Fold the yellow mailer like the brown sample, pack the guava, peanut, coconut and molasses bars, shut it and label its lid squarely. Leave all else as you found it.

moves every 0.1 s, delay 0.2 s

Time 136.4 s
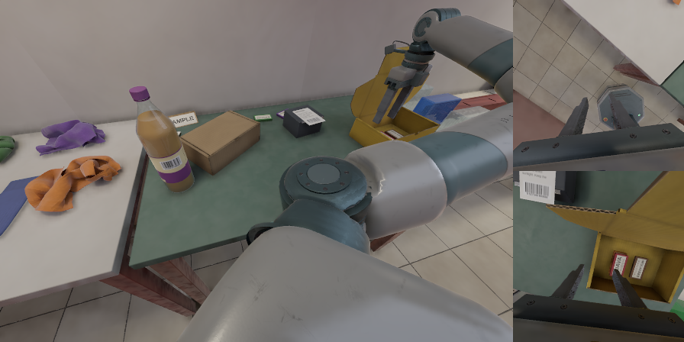C546 R612589396501600501589499545073e622536313 L385584230500600499546501589049e367527148 E437546

R422500478499491502500
R421499483499490502503e494499520
R419499490499489502500e489499533
R420499496500488501500e483498544
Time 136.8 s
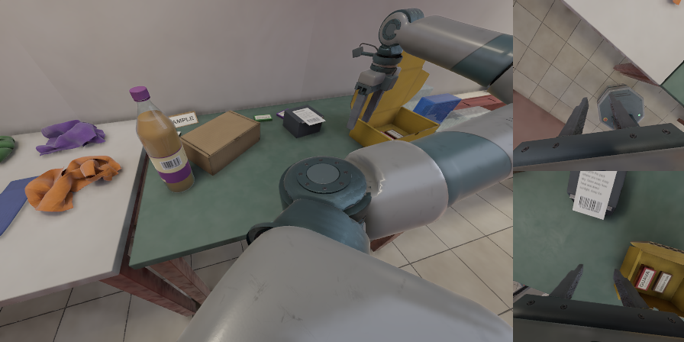C546 R585589387501600500584499555076e623535312 L385584230500600499546501589049e367527148 E437546

R419499503500487501500e477498553
R420499508500486501500e470499560
R420499511499486501500e465503564
R421498512499486501500e458506566
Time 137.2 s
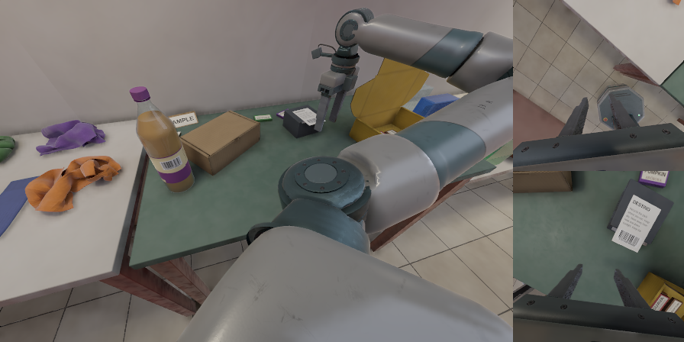C546 R559589387501600501576499565076e617534326 L385584230500600499546501589049e367527148 E437546

R421498513500487502500e451509566
R421498513500487501500e447516565
R422498513500486501500e440524564
R422498513500486501500
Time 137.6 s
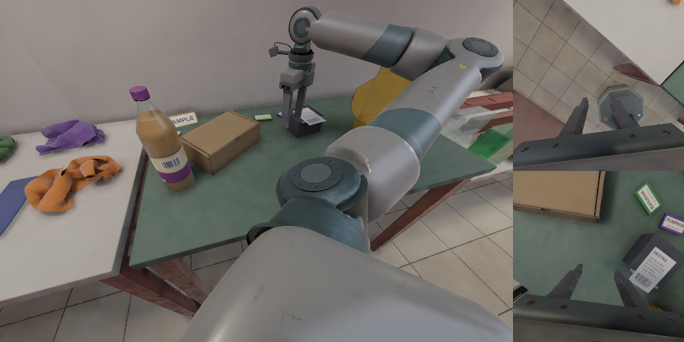C546 R530589392501600500563500578076e603535350 L385584230500600499546501589049e367527148 E437546

R422498514500486501500
R424498513501487501500
R437499510501489501500
R452499507501492500500
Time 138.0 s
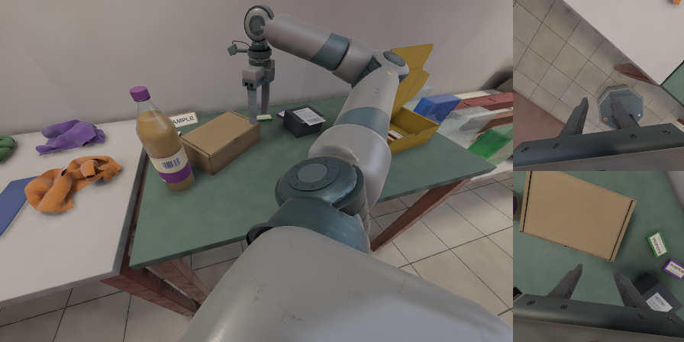C546 R498588398500600499546501589076e579545373 L385584230500600499546501589049e367527148 E437546

R463498505501493500500e456516517 Le500500501
R465498505500493501500e461507514
R456497507500492501500e455500512 Le500500501
R441498510500490500500e441496513 Le500500501
